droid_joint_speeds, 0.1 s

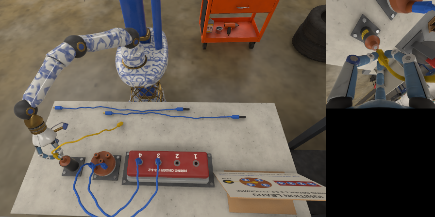R joints 40 58 25 49 -3 57 -39, 700 -283 185, 41 12 -91, 89 16 42, 16, tips 0 -14 145, 18 8 146, -13 6 145. Torso joints 548. Base. Camera 960 234 1014, -52 -4 -85, -2 100 -3

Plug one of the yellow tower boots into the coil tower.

[0.00, 0.00, 0.00, 0.00, 0.00, 0.00, 0.00, 0.99, 0.000, 0.000, 0.000, 0.000, 0.000, 0.000, 0.000, 0.000, 0.000, 0.000, 0.000, 0.000, 0.00]
